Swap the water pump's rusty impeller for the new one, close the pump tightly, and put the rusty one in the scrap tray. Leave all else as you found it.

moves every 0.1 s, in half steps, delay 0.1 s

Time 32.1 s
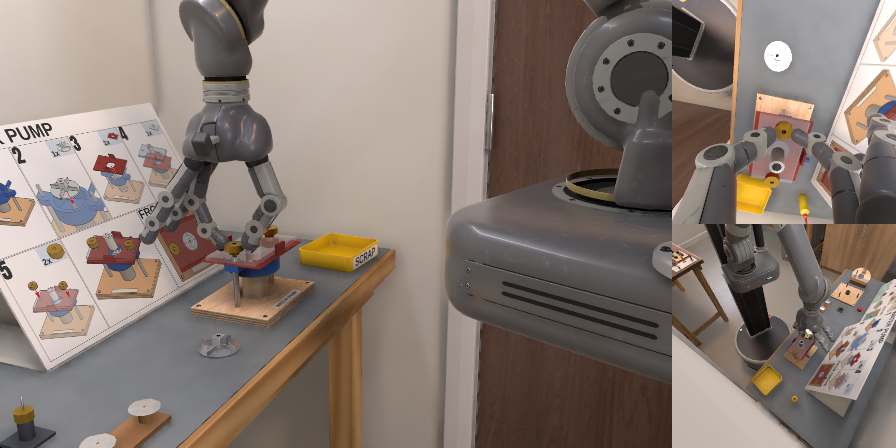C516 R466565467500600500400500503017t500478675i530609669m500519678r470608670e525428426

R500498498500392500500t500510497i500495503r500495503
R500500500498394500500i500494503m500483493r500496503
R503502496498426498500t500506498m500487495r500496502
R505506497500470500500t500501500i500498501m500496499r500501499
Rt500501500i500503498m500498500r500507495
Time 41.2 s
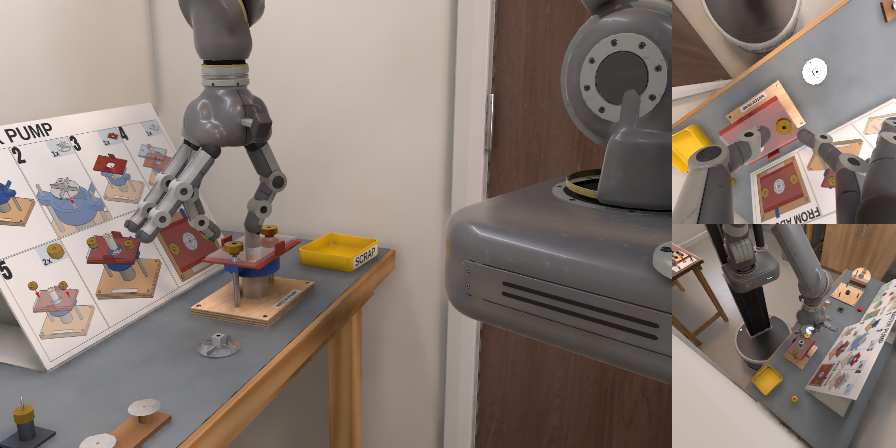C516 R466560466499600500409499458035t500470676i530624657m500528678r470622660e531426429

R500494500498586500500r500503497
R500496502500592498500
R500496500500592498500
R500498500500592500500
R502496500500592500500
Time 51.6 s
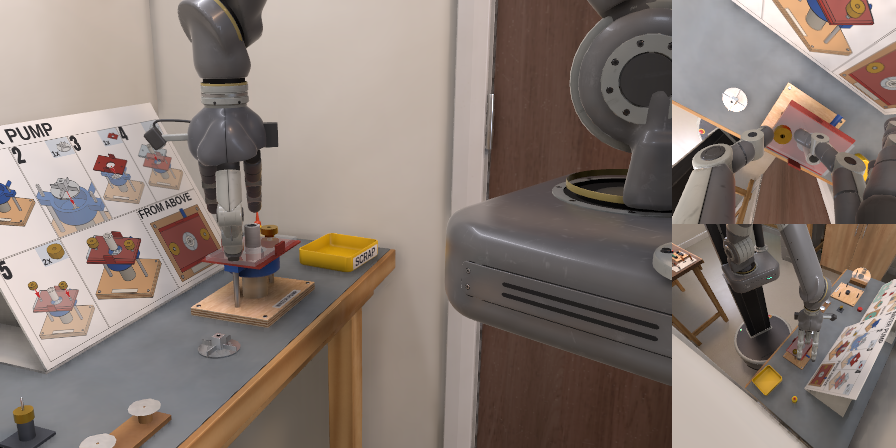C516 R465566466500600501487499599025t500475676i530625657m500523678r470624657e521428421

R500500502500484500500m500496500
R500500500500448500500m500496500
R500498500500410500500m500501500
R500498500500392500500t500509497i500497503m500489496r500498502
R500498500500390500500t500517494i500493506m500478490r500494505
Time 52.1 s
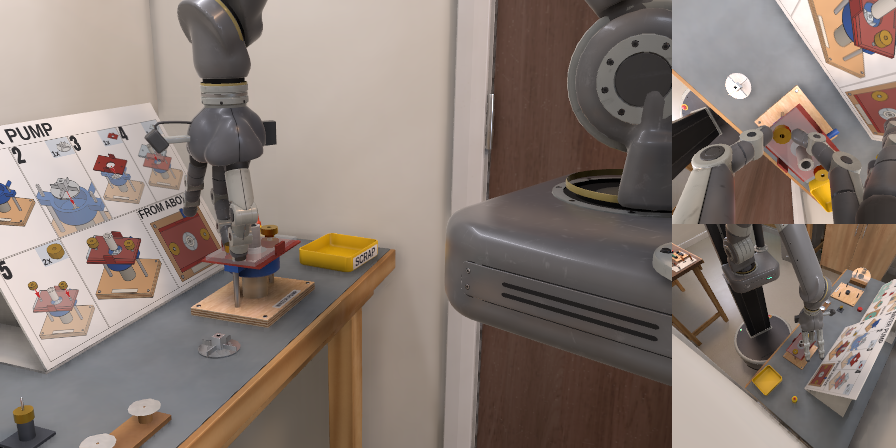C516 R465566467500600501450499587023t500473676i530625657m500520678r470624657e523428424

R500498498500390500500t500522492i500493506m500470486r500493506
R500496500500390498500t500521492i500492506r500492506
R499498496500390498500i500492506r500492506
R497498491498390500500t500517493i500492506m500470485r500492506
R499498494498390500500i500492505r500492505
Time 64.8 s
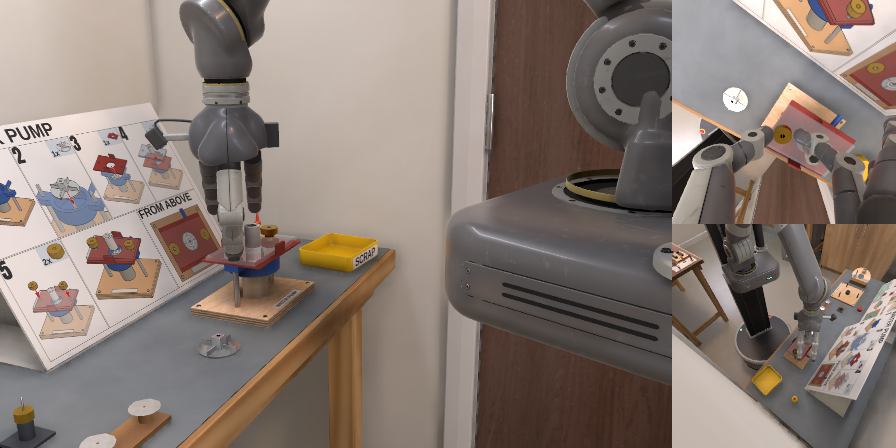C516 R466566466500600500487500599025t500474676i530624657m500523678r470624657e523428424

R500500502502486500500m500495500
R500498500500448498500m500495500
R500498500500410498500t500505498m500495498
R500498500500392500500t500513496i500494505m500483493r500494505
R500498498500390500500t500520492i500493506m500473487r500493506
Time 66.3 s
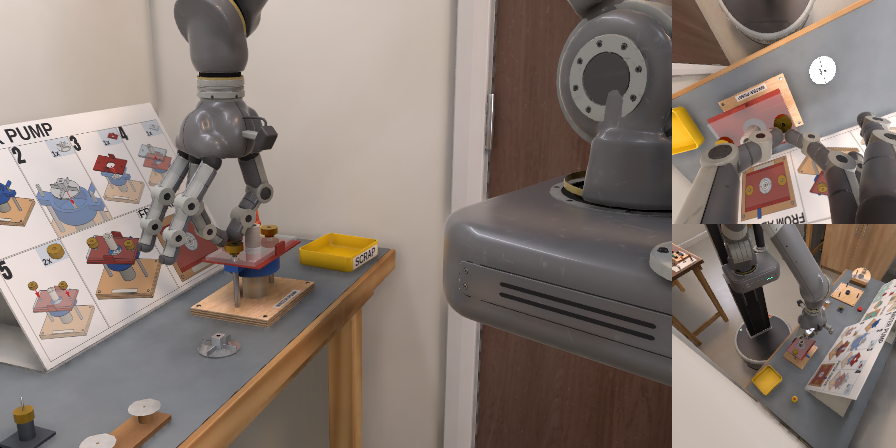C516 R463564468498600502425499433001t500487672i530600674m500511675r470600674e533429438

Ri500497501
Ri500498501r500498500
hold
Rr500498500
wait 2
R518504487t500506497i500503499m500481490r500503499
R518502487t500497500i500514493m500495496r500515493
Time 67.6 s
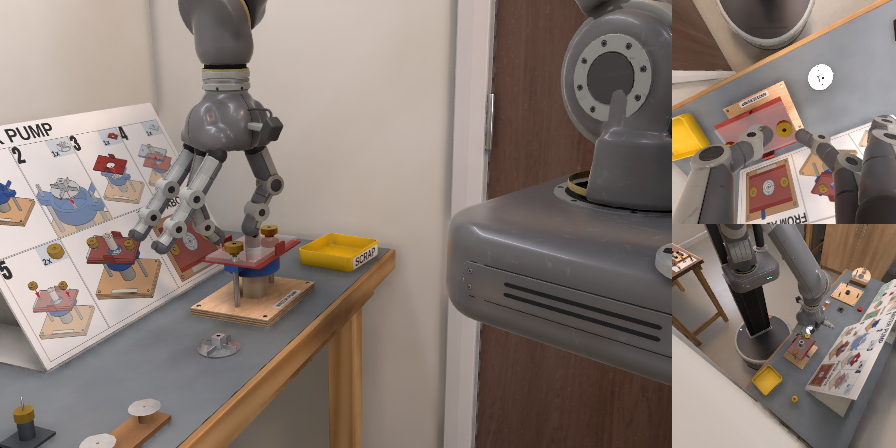C516 R466561466499600501422500437031t500472675i530618663m500527678r470620661e535428436

R498490500500556500500
R502492500500574500500i500504496m500499500r500505496
R500494500500586500500
R500496500500592500500i500503497r500503497
R500496500500592500500i500504496r500501499
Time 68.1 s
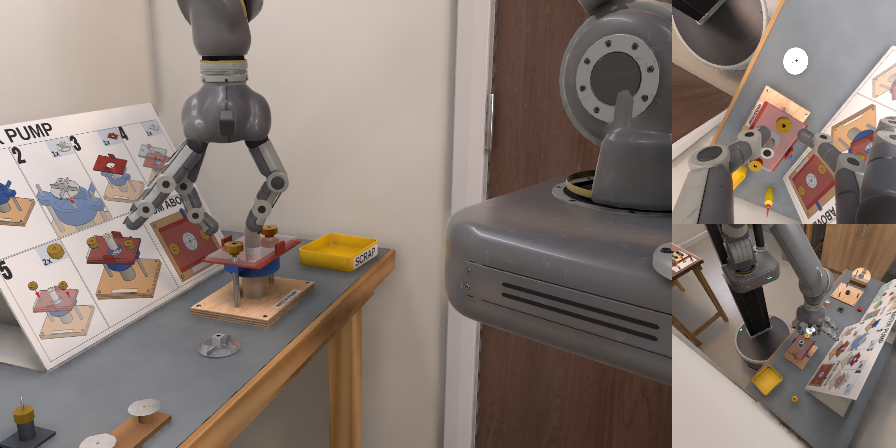C516 R465559466500600501400500497034t500470676i530622660m500528678r470624657e533426432

R500496502500592500500
R502496502500592500500i500503497
R502496500500592500500
R502496498500592502500
R500498500500586502500
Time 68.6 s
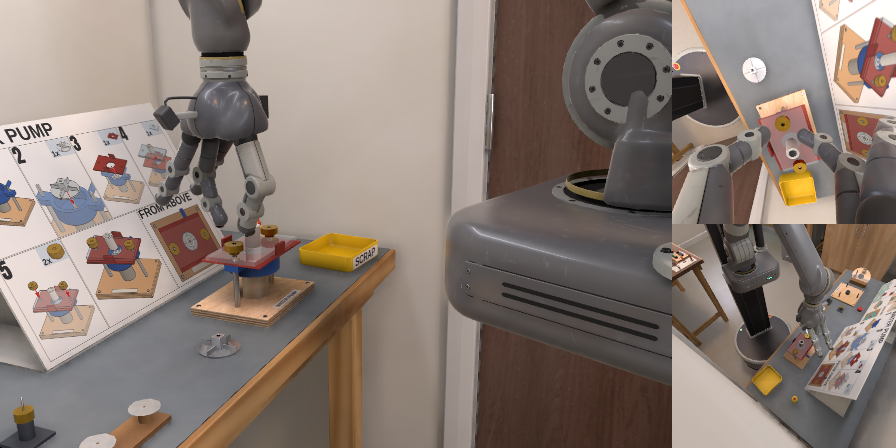C516 R466558467500600500435500576034t500470676i530621660m500528678r470625657e530426426

R500502502500576500500i500503497
R500506502500556500500
R500510500500538500500
R502510498500520500500i500503497
R502508500500506500500
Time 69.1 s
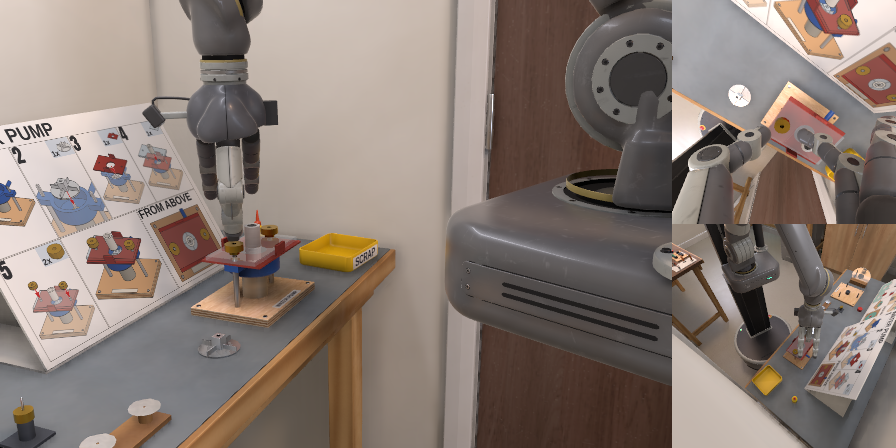C516 R466559467500600500487500599034t500470676i530620661m500528678r470625657e527426423

R500506500i500503497
R500502500500500500500i500503497
Ri500503497
Ri500507494
hold
Ri500508493
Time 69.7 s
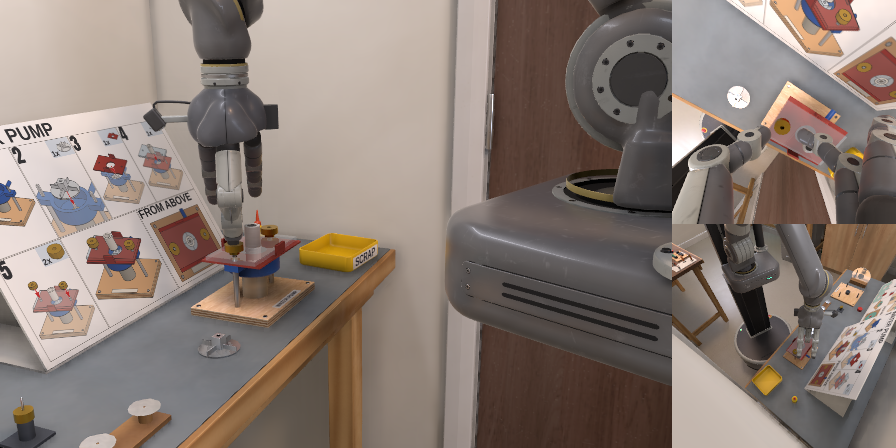C516 R466560467500600500488500599034t500470676i530618663m500528678r470625657e527426423

Ri500503497
hold
hold
R500502500t500502500i500499500m500496499r500499501
R500506500t500505499i500495504m500492498r500495504
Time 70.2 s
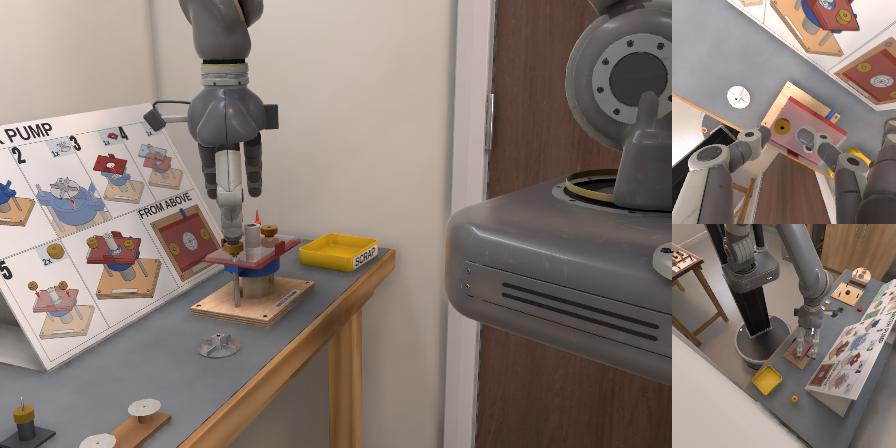C516 R466560467500600500488500599034t500470676i530624657m500528678r470625657e527426423

R500510500t500501500i500501500m500499500r500499500
R498512498r500501499
R498514498
R500514500
R500514502
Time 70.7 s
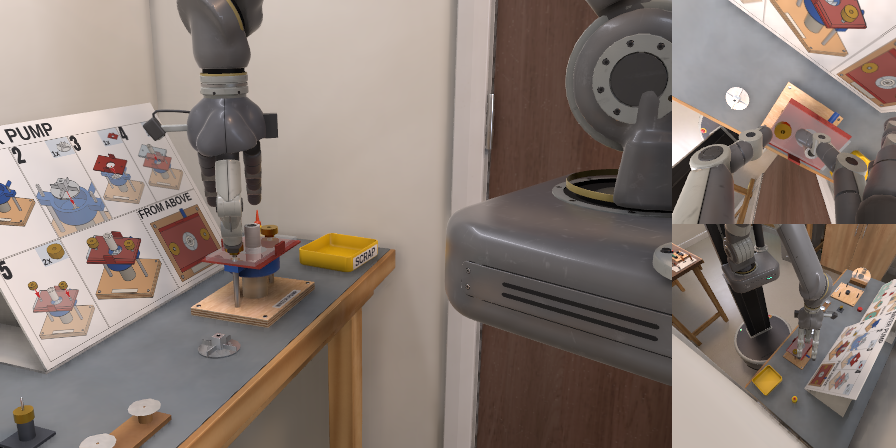C516 R465564466500600500488500599030t500472676i530625657m500526678r470625657e525427424

R500512500
R500510500
hold
R500502500
hold
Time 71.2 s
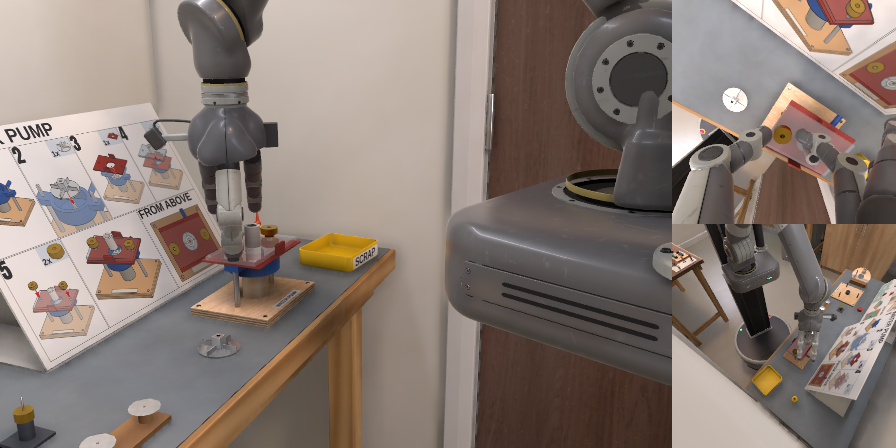C516 R465566466500600500488500599031t500472676i530625657m500526678r470625657e524428425

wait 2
Rt500505500m500495500
R500500500500498500500
Rm500495500
R502500502500498500500t500499500m500495500
R502498502500496500500m500495500
R500500500500486500500t500504499i500499501m500495498
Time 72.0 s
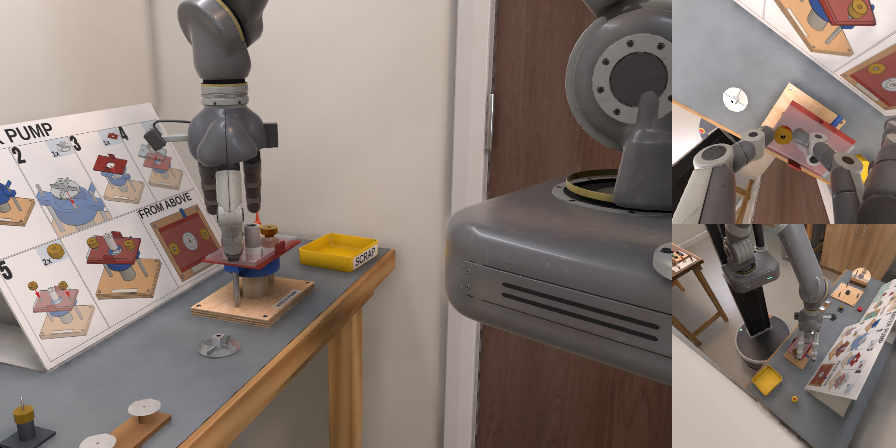C516 R466566466500600500486500599023t500474676i530625657m500521678r470625657e524428425

R500500500500448500500t500514496i500494505m500485494r500494505
R500498500500408500500t500520492i500493506m500475488r500493506
R500498500500392500500t500518493i500493506m500476489r500493506
R500496502500390500500t500519492i500492506m500474488r500492506
R498496500500390500500t500520492i500492506m500472487r500492506
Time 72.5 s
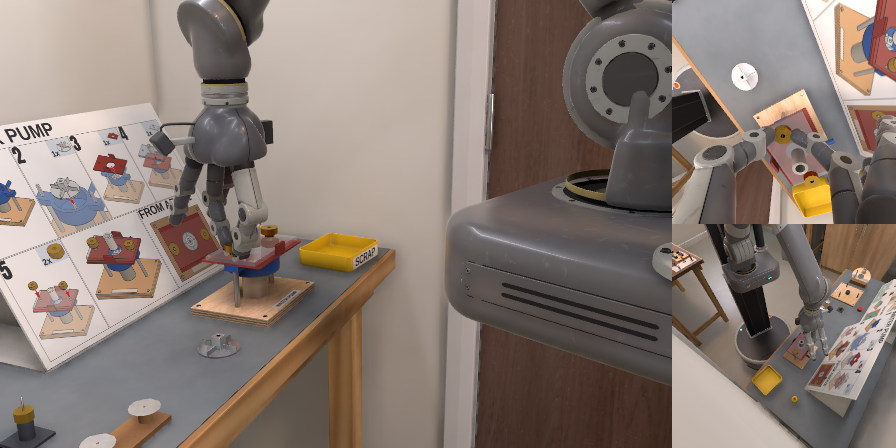C516 R466566466500600500426500567018t500477675i530618663m500518677r470618663e528428430

R500496500500388500500i500492506r500492506
R497496495498388500500i500492505m500471486r500492505
R497496491498388500500t500518493i500492505r500492505
R499498494500390500500r500493504
R503504494500396500500t500516494i500494503m500477489r500493504
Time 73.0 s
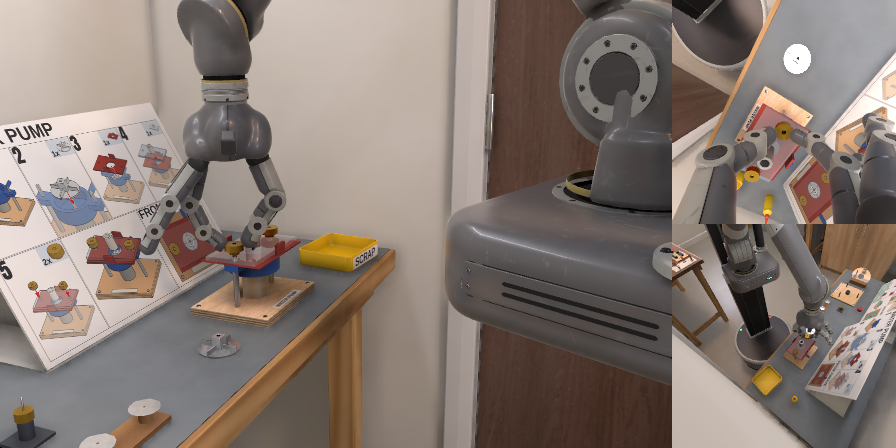C516 R465564467499600500405499467006t500484673i530605671m500513675r470605671e533429437

R507508495498436498500m500479490
Ri500496502m500478490r500496502
Ri500496502m500478489r500497501
Ri500496502r500497501
R506510499r500497501
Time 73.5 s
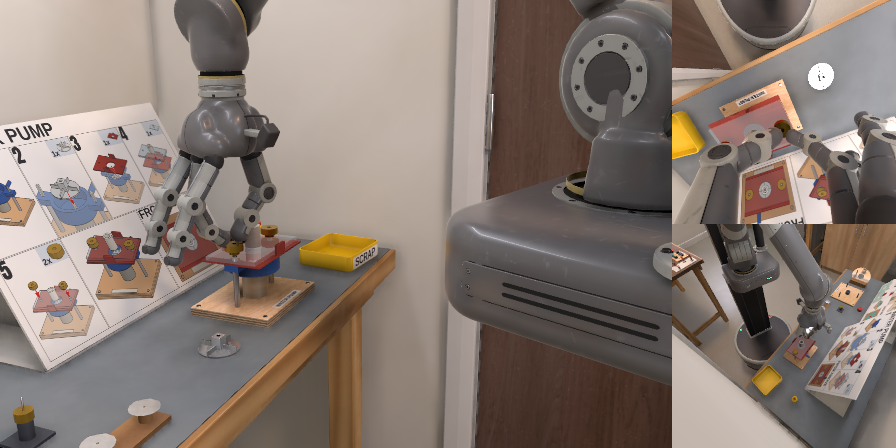C516 R465563466500600500425500434003t500486672i530599675m500513675r470598675e534429438

hold
Ri500498501r500498501
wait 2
R506508499t500508497i500502499m500481491r500502499
R506504499t500498500i500513492m500494497r500514493
R506498499t500488503i500517490m500510502r500517491
R506492499t500484504i500522486m500515503r500520487
R504486499500508500500t500485503i500516489m500517503r500515489
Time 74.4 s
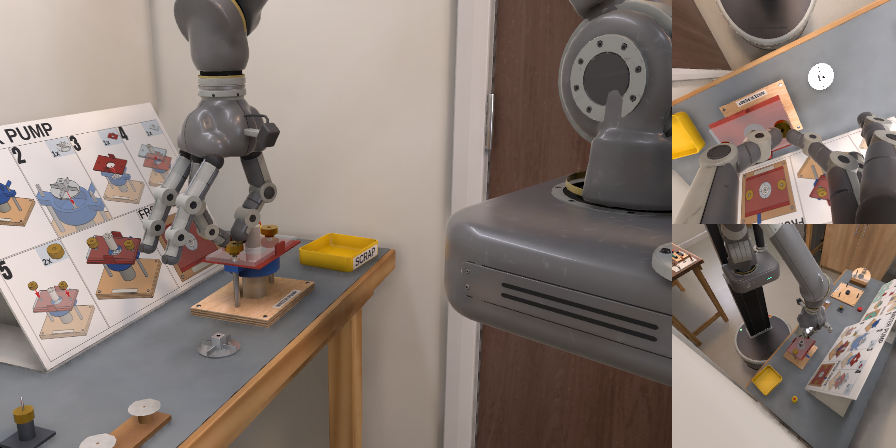C516 R465563466500600500425500434011t500481674i530609669m500516676r470609669e534429438

R500484498500518500500i500512490m500509501r500513490
R500486500500536500500t500496500
R500488502500556500500
R500492500500574500500
R500496498500586500500r500501499
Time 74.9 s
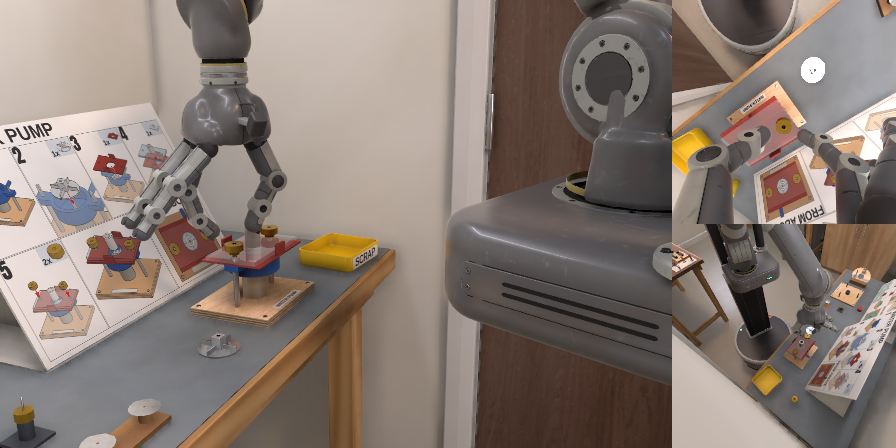C516 R465559466500600500410500457035t500470676i530624657m500528678r470624658e535427435

R500496500500592500500
R500496502500592500500
R502496502500592500500
R502496500500592500500
R500496500500592500500
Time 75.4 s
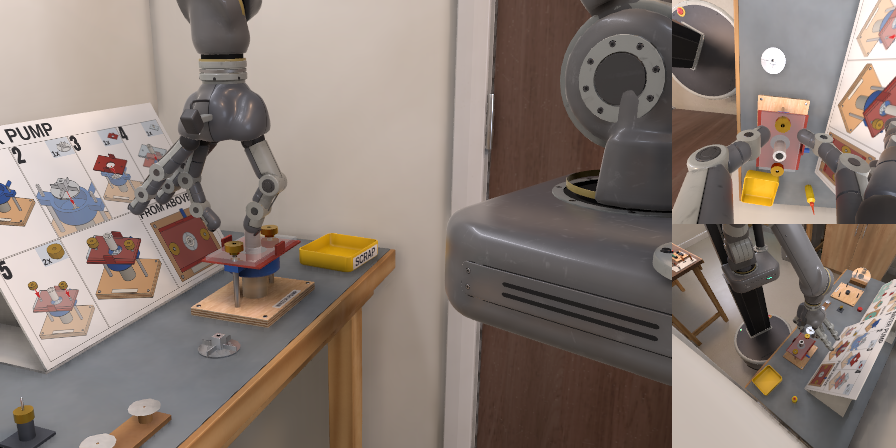C516 R465558467500600500409500541035t500470676i530625656m500528678r470625657e532426429

R500496500500592500500
R500498500500586500500
R502502500500576500500
R502506500500558500500
R500510500500538500500
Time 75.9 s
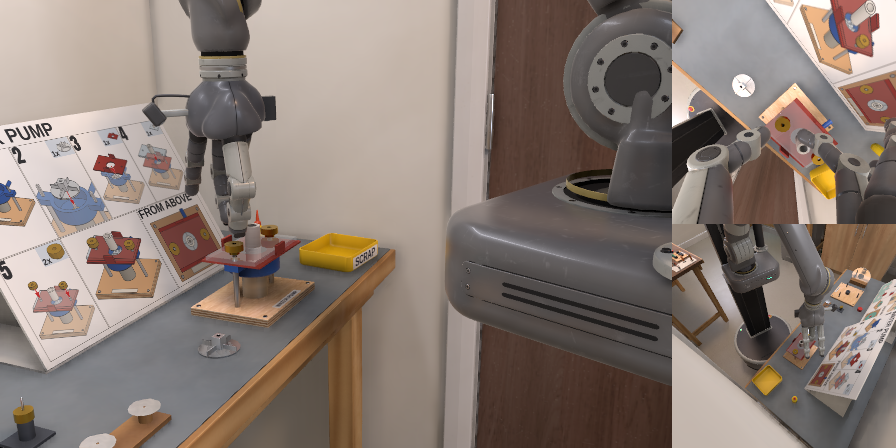C516 R466558467500600500469500595035t500470676i530625656m500528678r470625657e529426425

R500510500500518500500
R500510500500506500500
hold
hold
hold
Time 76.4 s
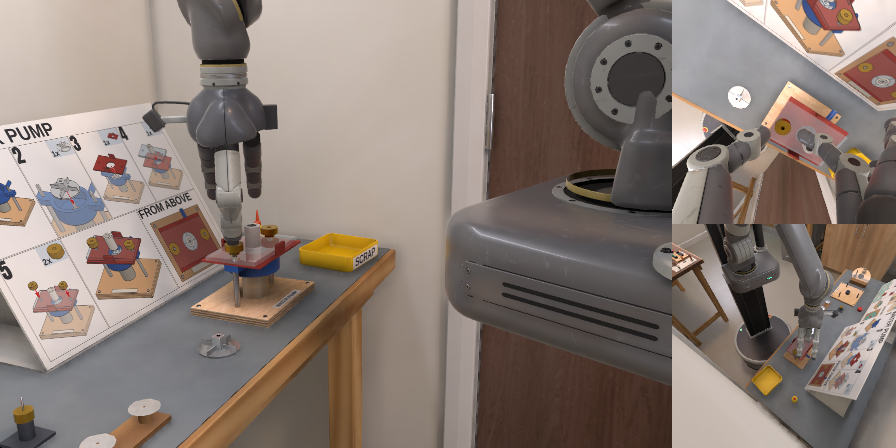C516 R466560467500600500488500599035t500470676i530625656m500528678r470625657e527426424

hold
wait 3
R500502500500500502500t500501500i500500501m500498500
R500506500t500506499i500497503m500490498r500497503
R502510500t500502500i500499501m500497500r500499500
R500512500t500508498i500495504m500490497r500497503
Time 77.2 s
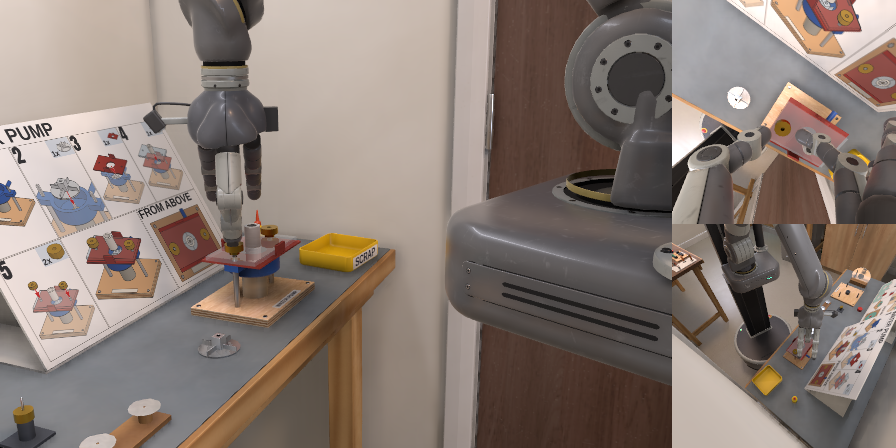C516 R466561467499600500487500599028t500472675i530624658m500523677r470624658e527426425

R500512500t500499500i500501499m500504501r500501498
R500514500t500498501i500502498r500505496
R500514500
R500512500r500504496
R500510500r500501499
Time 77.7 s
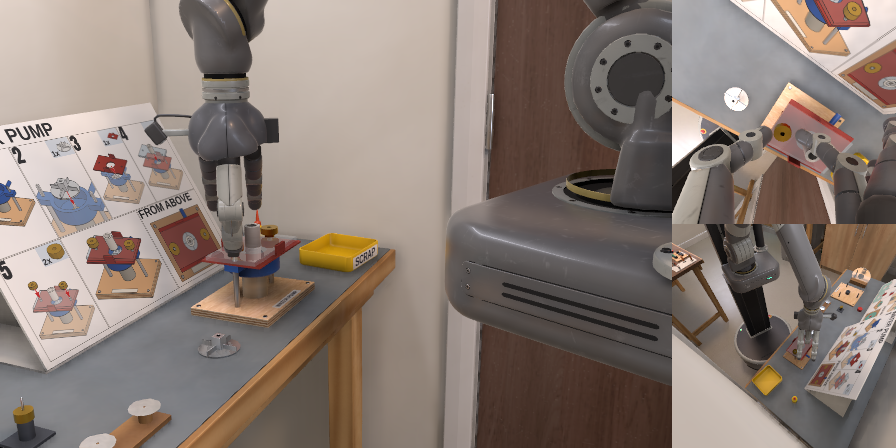C516 R466565467500600500487500599030t500472676i530624657m500526678r470625657e525428426

R500506500
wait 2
Rt500505500m500497501
Rm500496501
R500500500500498500500t500505500m500495500
Rt500500499m500494500
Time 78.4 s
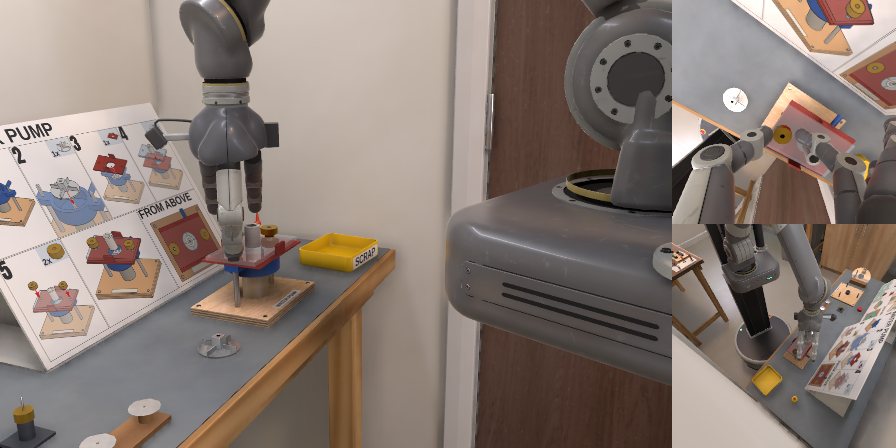C516 R466566466499600500487500599027t500474676i530624657m500524678r470625657e525428426

R502500502500496500500t500499500m500494500
R502500502500486500500m500498500
R500500500500448500500t500510497i500497503m500490495r500497503
R500498500502410500500t500518494i500495505m500479490r500493506
R498498500502392500500t500524491i500493506m500470485r500493506
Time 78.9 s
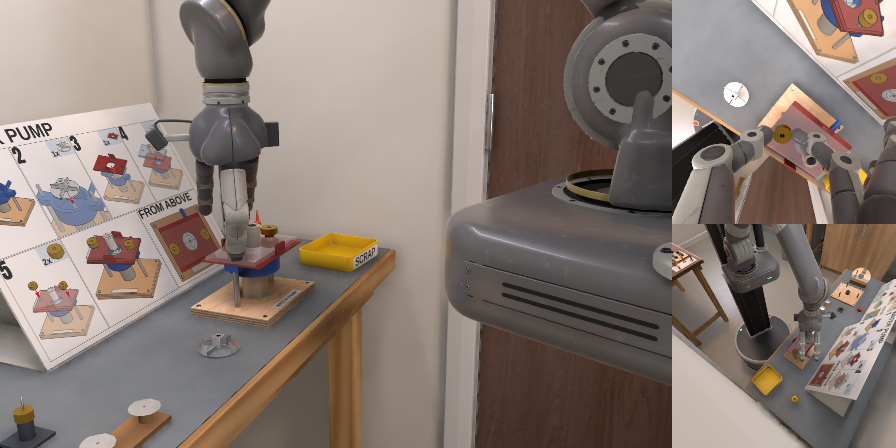C516 R466566467500600500459500591021t500475676i530623658m500519678r470624658e526428429

R500496500500390500500t500522491i500492506r500492506
R500496500500390500500i500492506r500492506
R500496500500388500500i500492506r500492506
R497496493500388500500t500520492i500492505m500471486r500492505e520504529
R498498490500388500500t500518493i500492505m500470486r500492505
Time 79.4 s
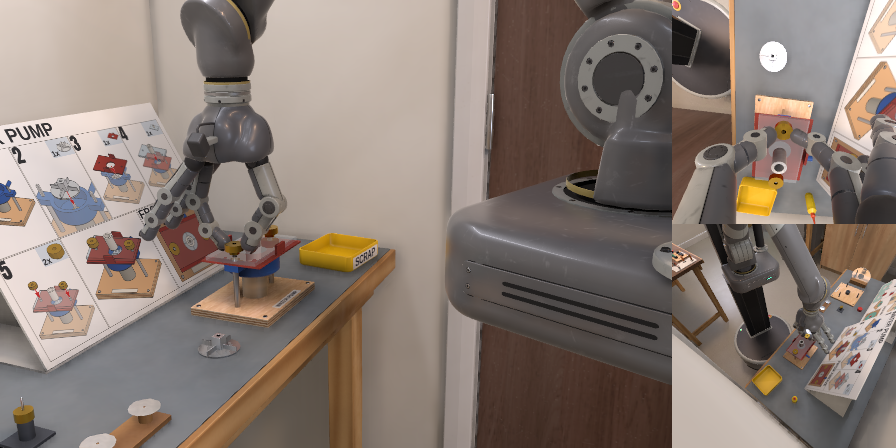C516 R466565467499600500400499510016t500479675i530612667m500519677r470612668e532429436

R499500494500390500500i500492505r500492505
R503506494500398498500t500515494i500492505m500477490r500492505
R507508497500436498500t500511496i500493504m500477490r500494503
R506510499498478498500t500511495i500496502m500477489r500497501
R506510499t500511495i500498501r500498501
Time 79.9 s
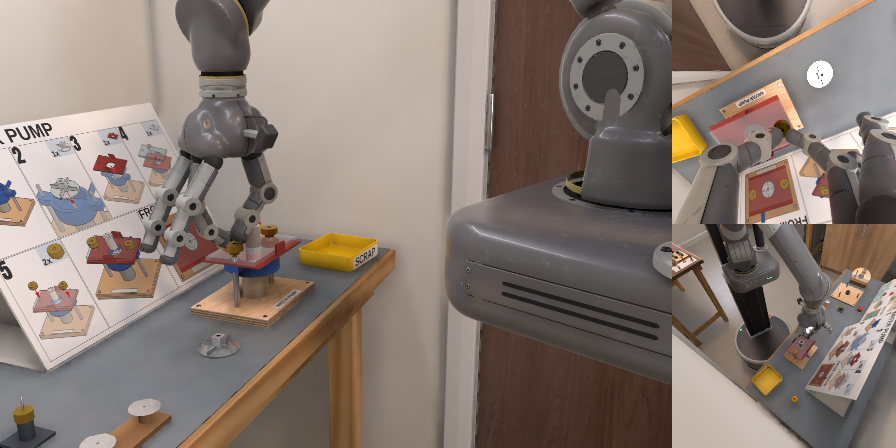C516 R465563466499600501424500435003t500486672i530601674m500512675r470601674e535429439

Ri500498501r500497501
hold
hold
Ri500498500r500498501
hold
Ri500498501
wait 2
R506508499t500505498i500507496m500485493r500507496
R506506499t500493502i500520488m500502500r500517491
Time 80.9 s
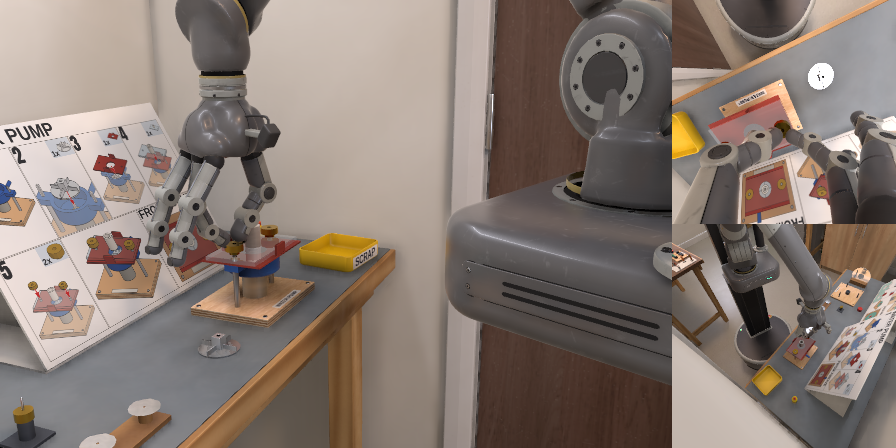C516 R465563466499600500425500434003t500486673i530596676m500512675r470595676e535429440

R506500499t500485503i500522487m500514502r500522486
R506492499t500483504i500519487m500517503r500519487
R504486501500508500500t500484503i500513490r500515489
R500482500500518500500t500493501m500506501
R500486500500538500500t500498500
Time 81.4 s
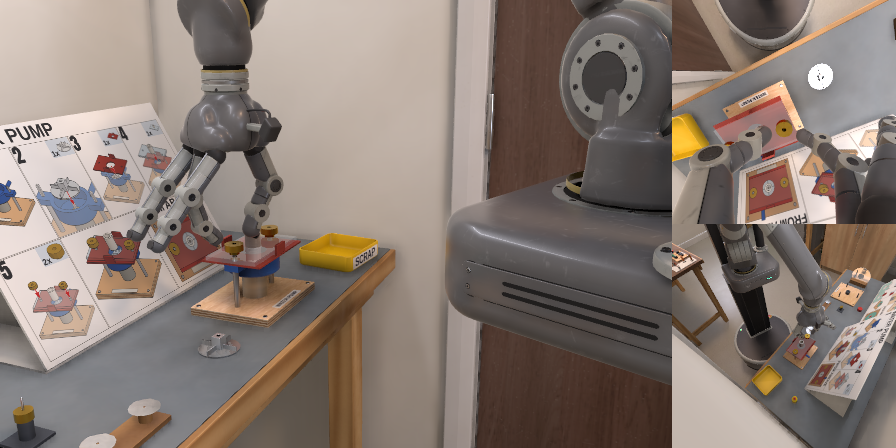C516 R466561466499600500422500437034t500470676i530623659m500528678r470622659e536428439

R500490500500556500500i500501499
R500492500498574500500
R500494500498586500500
R500496500500592500500
R500496500500592500500
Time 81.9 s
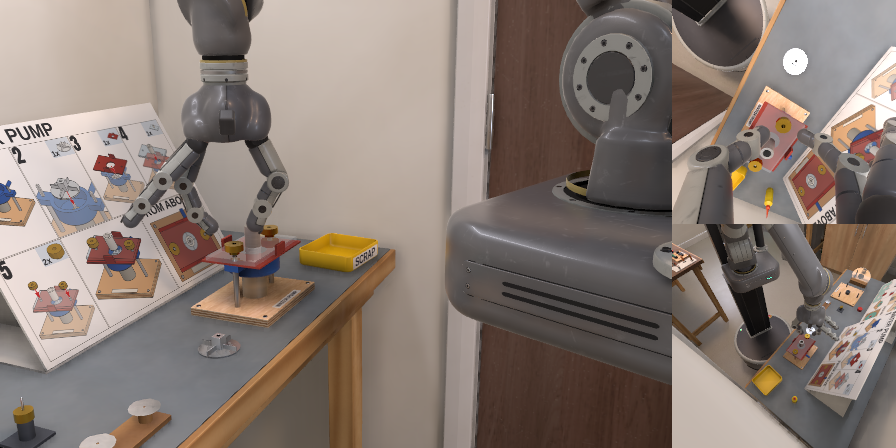C516 R465559466500600500400500507036t500469676i530625657m500528678r470624657e534426433

R502496500500592500500
R502496502500592500500
R500496500500592500500
R500496500500592500500
R502500500500586500500
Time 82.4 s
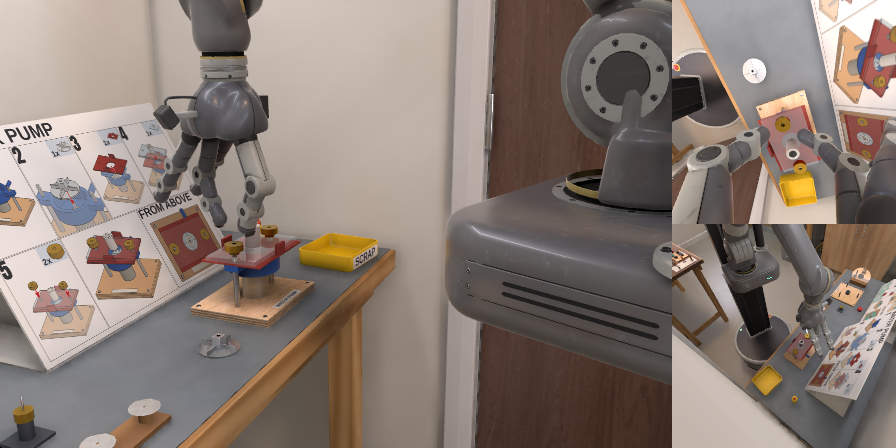C516 R465558466500600500436500577036t500469676i530625657m500528678r470624657e532426428

R502502500500576502500
R500506500500556502500
R500510500500538500500
R500510500500520500500
R500508500500506500500
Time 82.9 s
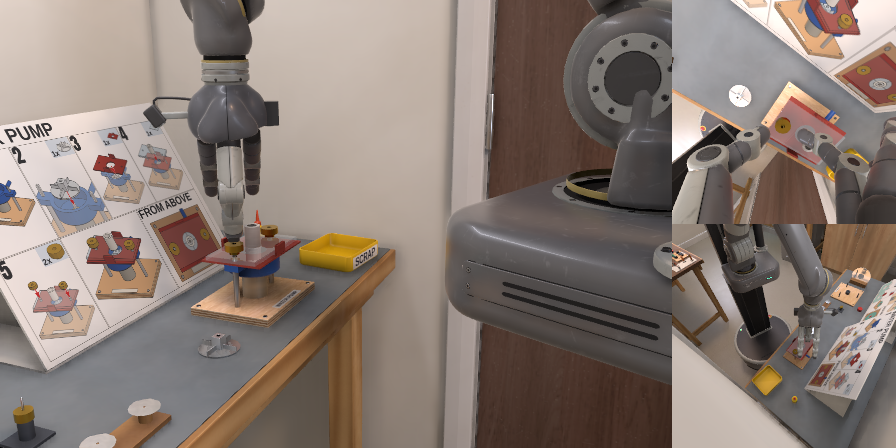C516 R466559466499600500487500599036t500469676i530625657m500528678r470624657e529426425

hold
R500502502
hold
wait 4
R500502500t500502499m500497499
R500506498t500506499i500497503m500491498r500497503
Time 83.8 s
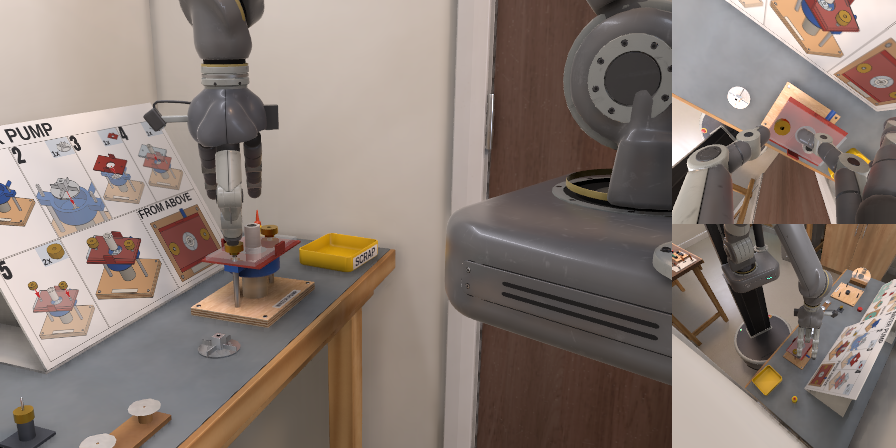C516 R466560467499600500488500599036t500469676i530625657m500528678r470624657e528426426

R500510498t500502499i500499500m500497499r500499500
R500512500500500498500t500506499i500497503m500492498r500497502
R500512500t500499500i500502498m500504501r500502498
R500514500t500499501
R500514500
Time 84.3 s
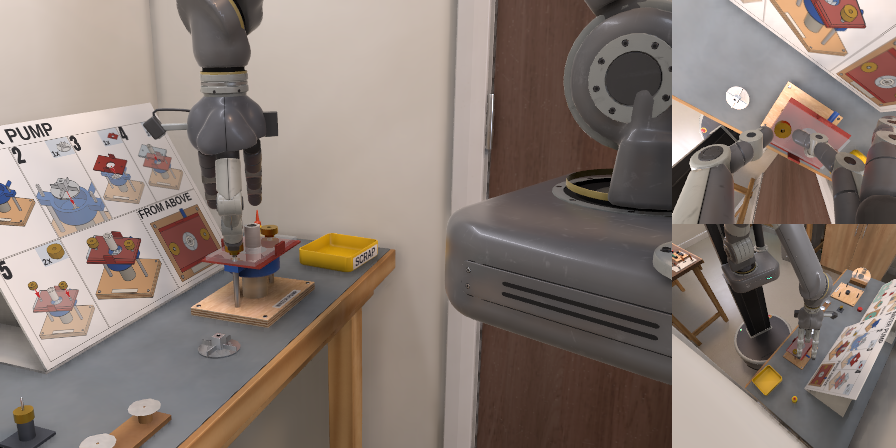C516 R466563466500600500488500599026t500473675i530621660m500523677r470623658e526427426

R500512500
R500510500t500499500
hold
R500502500
hold
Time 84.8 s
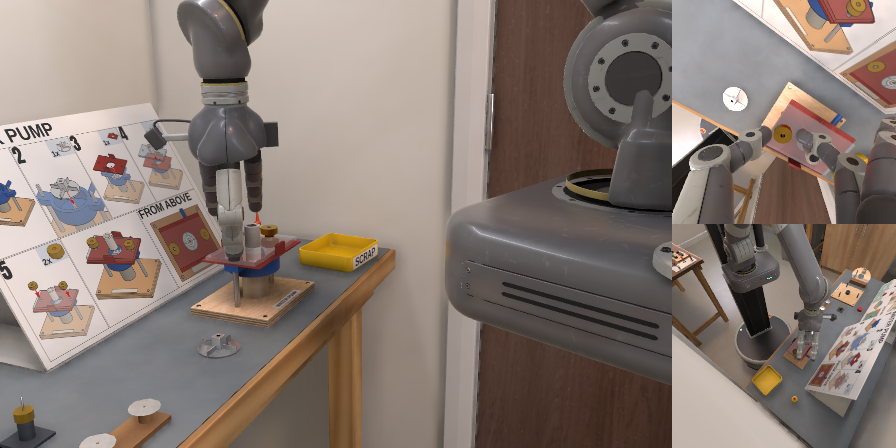C516 R466566467500600500488500599031t500471676i530623659m500526678r470625657e525428427

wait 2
Rt500504500i500502498m500496500
hold
R500500500500498500500t500504500m500496500
Rt500501500m500496500
R500500500500496500500t500499500m500496500
R500500500500486500500m500496500
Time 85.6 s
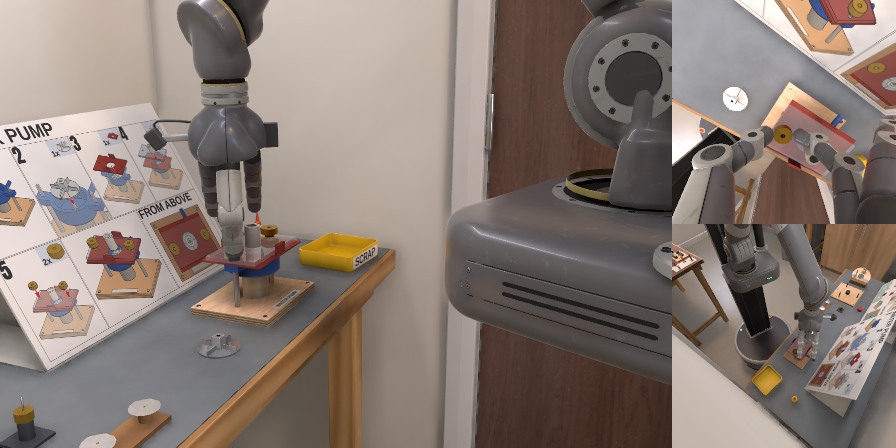C516 R466566466500600500487500599024t500474676i530622660m500522678r470625657e525428427

R500498500500448500500t500501500m500499500
R500498500498408500500t500509498i500501499m500488496r500496503
R500498500498392500500t500517494i500497502m500477490r500493506
R500498500500390500500t500521492i500494505m500470486r500493506e522502530
R500498498500390502500i500493506r500492506
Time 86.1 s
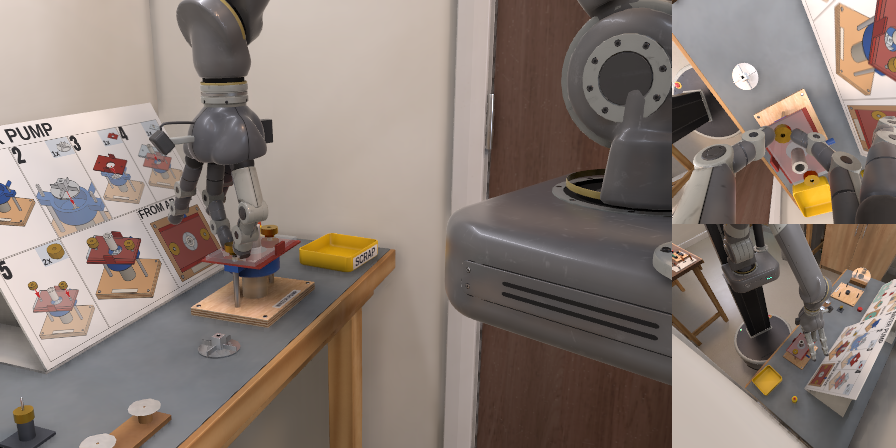C516 R465566466500600500425500567018t500476675i530618663m500518677r470620661e529429433

R502498500500390500500t500521492i500494504m500470486r500492506
R499498494498388500500t500519492i500495503r500492506
R498498490498390500500t500517493i500495503m500469485r500492505
R501502494500390500500i500493504r500492505
R507508497500396498500t500510496i500493504m500479490r500492505
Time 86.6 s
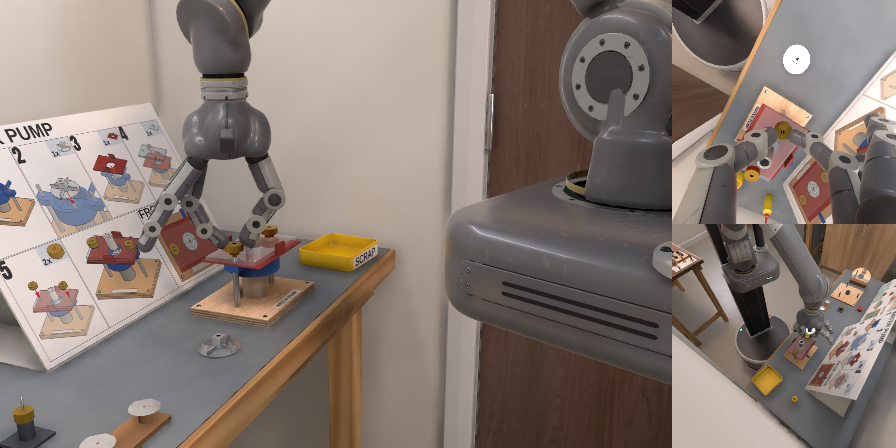C516 R465564466499600500405500468004t500485672i530608670m500513675r470608669e534429439

R509510497498436498500t500510496i500494503m500479490r500492505
R508510499t500510496i500495503m500478489r500493504
Rt500511496i500495502r500496502
hold
Ri500497501r500498501
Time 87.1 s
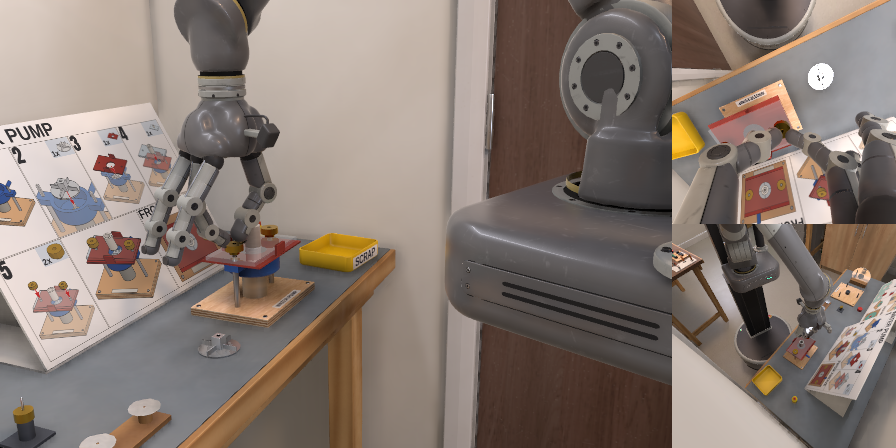C516 R465563466500600500425500434003t500486672i530599675m500512675r470599675e536430441

Ri500497501r500498501
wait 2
R506508499t500508496i500502499m500480490r500502499
R506504499t500499500i500513494m500494497r500513493
R508498499t500488503i500519490m500510502r500517490
R508492499t500484504i500521487m500516503r500522484
R504486501500506500500t500485503i500514490m500517503r500517487
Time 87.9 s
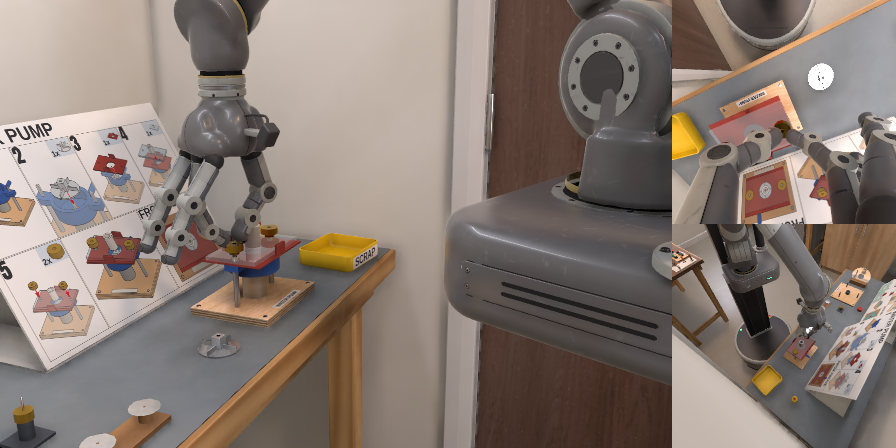C516 R465563466500600500424500435011t500481674i530610668m500516676r470610668e536429441

R498484500500518500500i500509492m500509501
R498486500500538500500t500496500i500506494
R500488500500556500500t500499500i500505496r500501499
R502492500500574500500i500503497
R500494500500586500500i500503497
